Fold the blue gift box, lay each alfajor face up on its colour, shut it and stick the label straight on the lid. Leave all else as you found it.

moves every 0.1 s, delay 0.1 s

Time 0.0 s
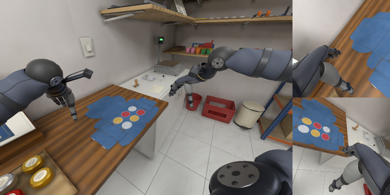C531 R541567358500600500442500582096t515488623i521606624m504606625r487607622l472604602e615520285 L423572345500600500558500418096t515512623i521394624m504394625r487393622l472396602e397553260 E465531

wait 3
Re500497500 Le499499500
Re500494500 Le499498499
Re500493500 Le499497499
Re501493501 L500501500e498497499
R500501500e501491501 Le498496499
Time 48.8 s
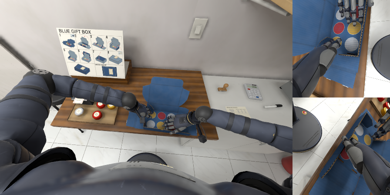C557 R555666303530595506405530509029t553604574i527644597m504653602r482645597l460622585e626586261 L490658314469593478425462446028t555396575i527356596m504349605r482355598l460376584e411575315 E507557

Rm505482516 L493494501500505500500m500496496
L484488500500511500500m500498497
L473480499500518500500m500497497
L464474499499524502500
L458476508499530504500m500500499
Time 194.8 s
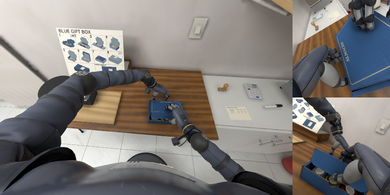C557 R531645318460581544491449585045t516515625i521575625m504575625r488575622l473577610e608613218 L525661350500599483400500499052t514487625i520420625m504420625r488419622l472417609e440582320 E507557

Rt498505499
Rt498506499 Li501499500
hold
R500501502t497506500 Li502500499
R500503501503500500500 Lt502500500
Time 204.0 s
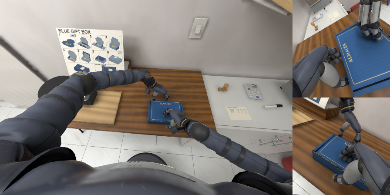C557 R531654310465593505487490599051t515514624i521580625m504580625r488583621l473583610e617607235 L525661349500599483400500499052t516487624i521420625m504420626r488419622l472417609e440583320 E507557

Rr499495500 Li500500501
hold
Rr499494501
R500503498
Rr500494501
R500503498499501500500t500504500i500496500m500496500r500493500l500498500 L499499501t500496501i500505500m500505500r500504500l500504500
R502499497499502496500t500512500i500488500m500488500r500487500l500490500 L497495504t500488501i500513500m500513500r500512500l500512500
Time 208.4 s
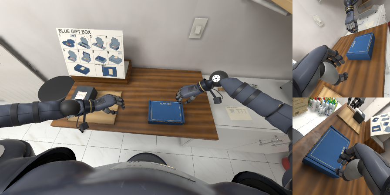C557 R557642334500600500400500506014t515532624i521561625m504562625r487562622l472564609e623582270 L466632317544589510427542446026t515474624i521433625m504433625r488433622l472430609e367560266 E507557

L486505501502491484500
L481504504503489485500
L475504505505487486500
L467505506507485487500
L460505505508482489500e499503490
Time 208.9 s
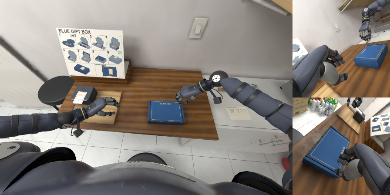C557 R557642334500600500400500506014t515532624i521561625m504562625r487562622l472564609e623582270 L458634319563574523450561438026t515474624i521433625m504433625r488433622l472430609e366561262 E507557

L454504504509481492500e498501488
L449504502510480495500
L446503500512480497500
L445501497512480500500
L446499494512480502500
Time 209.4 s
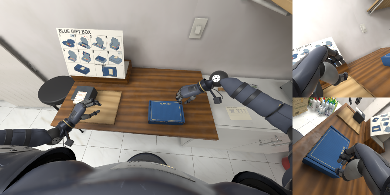C557 R557642334500600500400500506014t515532624i521561625m504562625r487562622l472564609e623582271 L432635322557558557482577439026t515474624i521433625m504433625r488433622l472430609e365561258 E507557

L448498491511481504500
L451496489511483505500
L457494488510486506500e499499493
L464494488508488506500
L468494489507489506500
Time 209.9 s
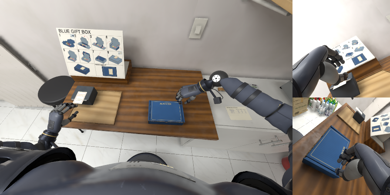C557 R557642334500600500400500506014t515532624i521561625m504562625r487562622l472564609e623582270 L402633317529546584493588453026t515474624i521433625m504433625r488433622l472430609e365559255 E507557

L476494492506492504500
L485497494504495503500
L492498497
L498499499501499500500
hold
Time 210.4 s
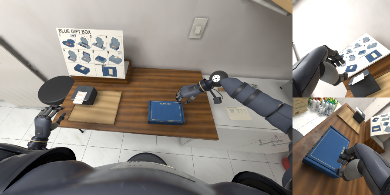C557 R557642334500600500400500506014t515532624i521561625m504562625r487562622l472564609e623582270 L391631314517541590493591459026t515474624i521433625m504433625r488433622l472430609e364558254 E507557

hold
hold
hold
L501507505501500500500
L501515509502500500500
L501523514503500500500
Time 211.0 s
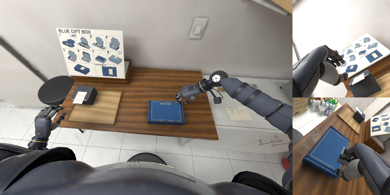C557 R557642334500600500400500506014t515532624i521561625m504562625r487562622l472564609e623582271 L391632315516540590493592460026t515474624i521433625m504433625r488433622l472430609e365560254 E507557

L501528517503500500500
L501529519503499500500
L502527519503499500500
L502519520
L502510521
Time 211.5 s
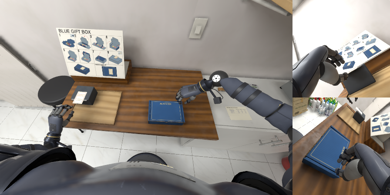C557 R557642334500600500400500506014t515532624i521561625m504562625r487562622l472564609e623582270 L392646324516535592493594466026t515474624i521433625m504433625r488433622l472430609e369579253 E507557

L501504520
L502502518
L501500517
L501499516
L501499512
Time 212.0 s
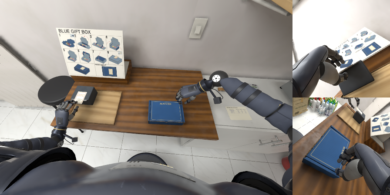C557 R557642334500600500400500506014t515532624i521561625m504562625r487562622l472564609e623582270 L393649335516534593493594466026t515474624i521433625m504433625r488433622l472430609e372584255 E507557

L501499508
L501500504
L500500501
hold
Lt500496500i500504500m500503500r500505500l500505500
Lt500495500i500505500m500504500
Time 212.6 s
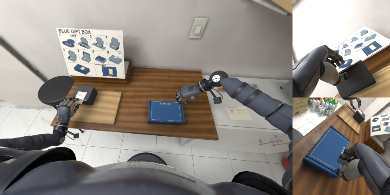C557 R557642334500600500400500506014t515532624i521561625m504562625r487562622l472564609e623582270 L393649339516535592493594466026t515474624i521433625m504433625r488433622l472430609e372585256 E507557

Lt500495500i500505500m500504500r500506500l501506500
Lt500496500i500505500m500504500r500505500l501506500
Lt500496500i500505500m500504500r500505500l500506500
Lt500496500i500506500m500504500r500506500l500506500
Lt500496500i500506500m500504500r500506500l500506500
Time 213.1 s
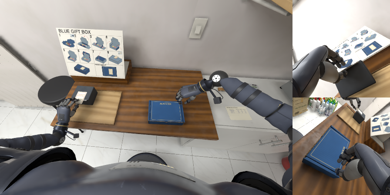C557 R557642334500600500400500506014t515532624i521561625m504562625r487562622l472564609e623582270 L393648339516535592493594466012t515467624i521441626m504439625r488441622l473440609e372585256 E507557

Lt500496500i500506500m500504500r500506500l500505500
Lt500495500i500505499m500504500
Lt500495500m500504500
Lt500497500i500501500m500504500
Lt500497499i499502500m500499500r500503500l500503500
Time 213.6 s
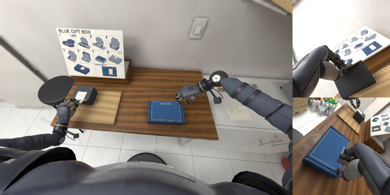C557 R557642334500600500400500506014t515532624i521561625m504562625r487562622l472564609e623582271 L393648339516535592493594466000t515462625i521448625m504446625r488449622l472447610e372585256 E507557

Lt501491497i499506498m500500499
Lt502485494i499509496m500502498r500503499
Lt502483493i499510495r500504498
Lt502483493i499510496m500503499l500501500
L500497500500500499500
